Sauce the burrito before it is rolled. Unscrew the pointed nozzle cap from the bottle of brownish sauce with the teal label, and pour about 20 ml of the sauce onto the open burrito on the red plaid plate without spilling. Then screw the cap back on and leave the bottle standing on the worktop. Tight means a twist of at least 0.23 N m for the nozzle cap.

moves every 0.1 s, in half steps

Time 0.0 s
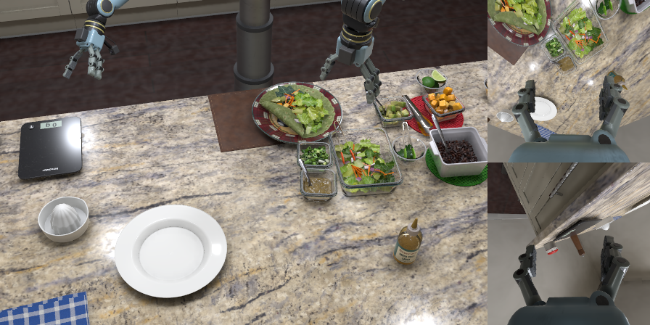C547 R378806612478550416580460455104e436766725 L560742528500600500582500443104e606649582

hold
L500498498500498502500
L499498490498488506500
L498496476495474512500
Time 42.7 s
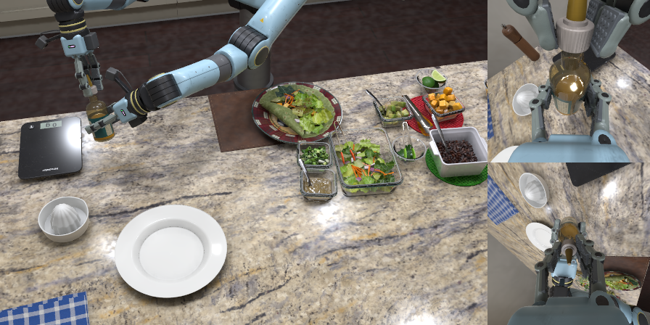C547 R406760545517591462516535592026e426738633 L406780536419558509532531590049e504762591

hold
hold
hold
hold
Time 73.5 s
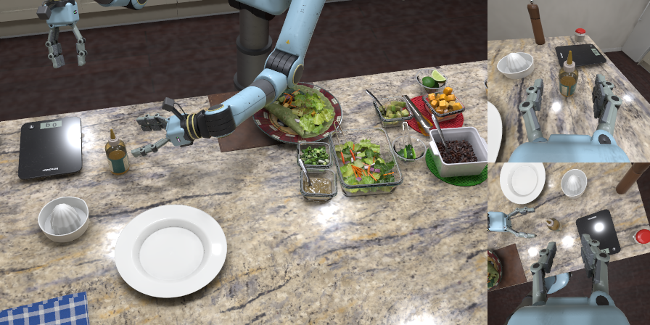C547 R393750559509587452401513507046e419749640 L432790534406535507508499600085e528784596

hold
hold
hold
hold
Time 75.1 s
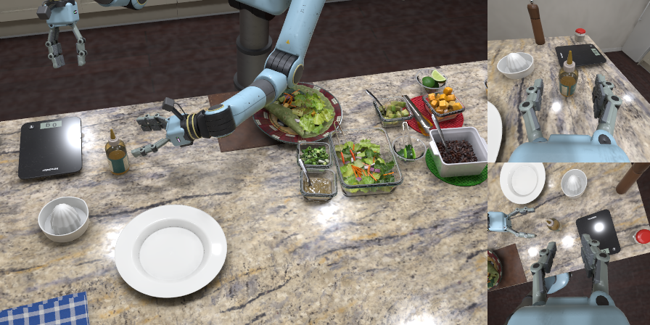C547 R393750559509587452401513507046e419749640 L432790534406535507508499600085e528784596

hold
hold
hold
hold
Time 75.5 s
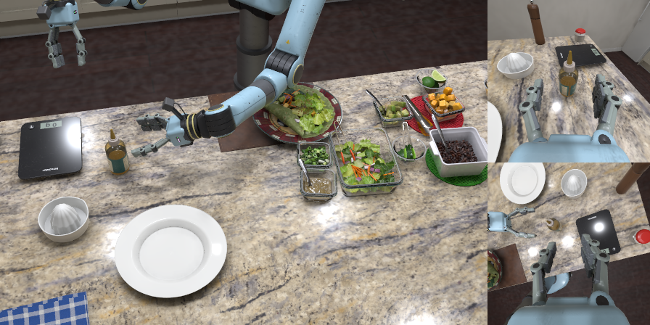C547 R393750559509587452401513507046e419749640 L432790534406535507508499600085e528784596

hold
hold
hold
hold
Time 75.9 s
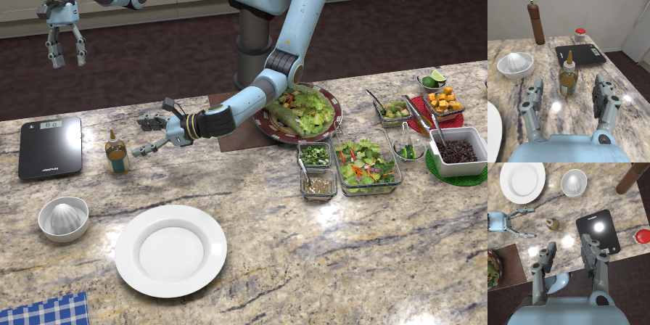C547 R393750559509587452401513507046e419749640 L432790534406535507508499600085e528784596

hold
hold
hold
hold
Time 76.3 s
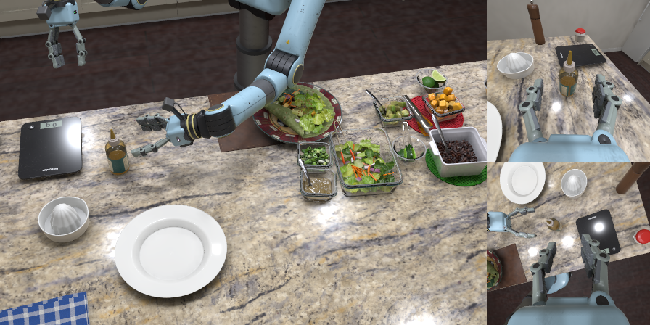C547 R393750559509587452401513507046e419749640 L432790534406535507508499600085e528784596

hold
hold
hold
hold
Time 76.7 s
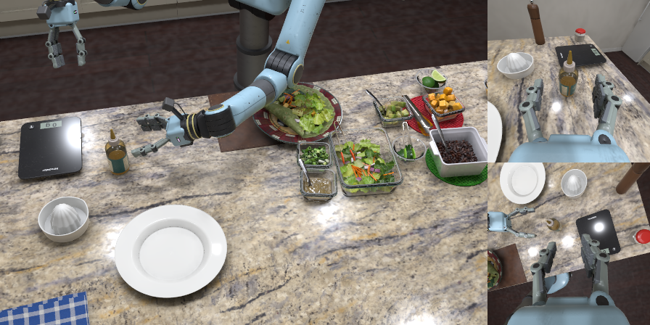C547 R393750559509587452401513507046e419749640 L432790534406535507508499600085e528784596

hold
hold
hold
hold
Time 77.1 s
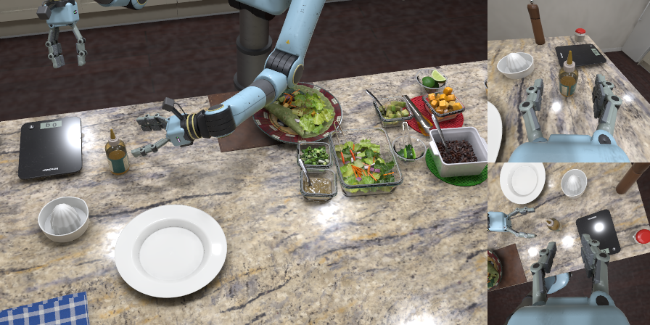C547 R393750559509587452401513507046e419749640 L432790534406535507508499600085e528784596

hold
hold
hold
hold
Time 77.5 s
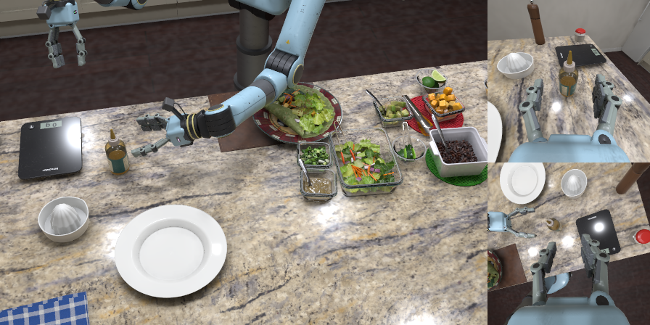C547 R393750559509587452401513507046e419749640 L432790534406535507508499600085e528784596

hold
hold
hold
hold
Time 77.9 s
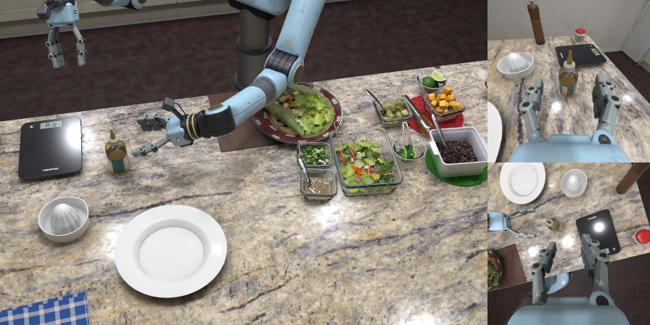C547 R393750559509587452401513507046e419749640 L432790534406535507508499600085e528784596

hold
hold
hold
hold
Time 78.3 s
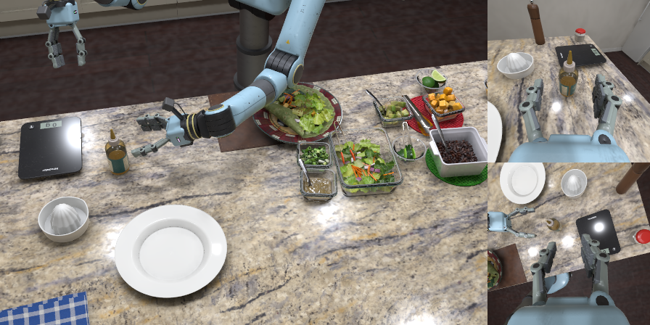C547 R393750559509587452401513507046e419749640 L432790534406535507508499600085e528784596

hold
hold
hold
hold
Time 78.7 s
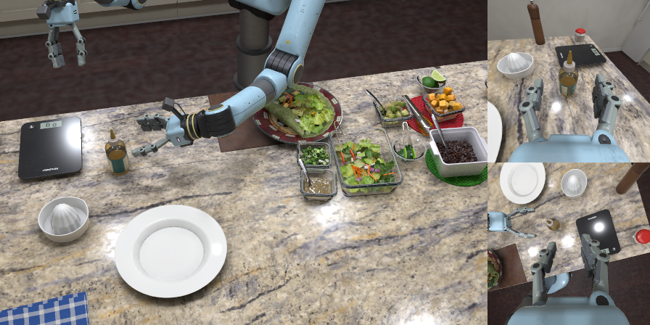C547 R393750559509587452401513507046e419749640 L432790534406535507508499600085e528784596

hold
hold
hold
hold
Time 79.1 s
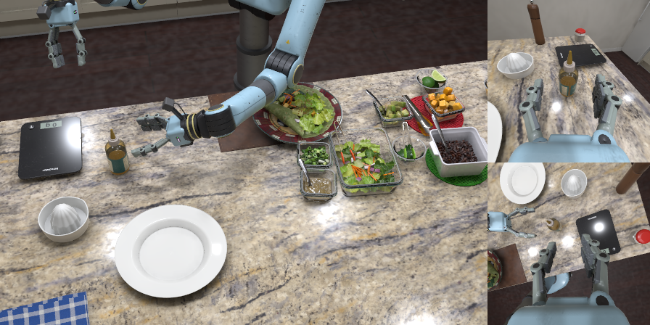C547 R393750559509587452401513507046e419749640 L432790534406535507508499600085e528784596

done
